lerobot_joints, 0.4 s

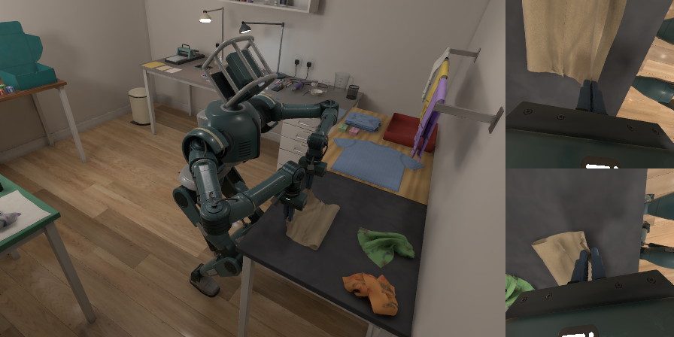R joints 83 48 -78 121 -92 95 162, 389 -160 835, 4 5 -100, -100 1 -4, 8. L joints 98 31 -95 115 94 -84 -6, 383 63 837, 4 -5 -100, -100 1 -4, 2. Torso joints 248. Base. Camera 635 -940 1592, -38 73 -57, 86 50 6
{"right_j1.pos": 82.9, "right_j2.pos": 48.1, "right_j3.pos": -78.1, "right_j4.pos": 120.8, "right_j5.pos": -92.1, "right_j6.pos": 94.6, "right_j7.pos": 162.4, "right_grip.pos": 7, "left_j1.pos": 98.0, "left_j2.pos": 30.5, "left_j3.pos": -94.6, "left_j4.pos": 115.2, "left_j5.pos": 93.9, "left_j6.pos": -83.5, "left_j7.pos": -6.2, "left_grip.pos": 2, "t1.pos": 248.5, "forward.pos": 0.0, "left.pos": 0.0, "turn_left.pos": 0.0}

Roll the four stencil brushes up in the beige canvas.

{"right_j1.pos": 85.9, "right_j2.pos": 45.0, "right_j3.pos": -76.5, "right_j4.pos": 112.6, "right_j5.pos": -91.6, "right_j6.pos": 96.3, "right_j7.pos": 157.2, "right_grip.pos": 7, "left_j1.pos": 100.7, "left_j2.pos": 28.8, "left_j3.pos": -93.9, "left_j4.pos": 106.9, "left_j5.pos": 95.7, "left_j6.pos": -84.9, "left_j7.pos": -12.8, "left_grip.pos": 0, "t1.pos": 248.6, "forward.pos": 0.1, "left.pos": 0.1, "turn_left.pos": 0.0}
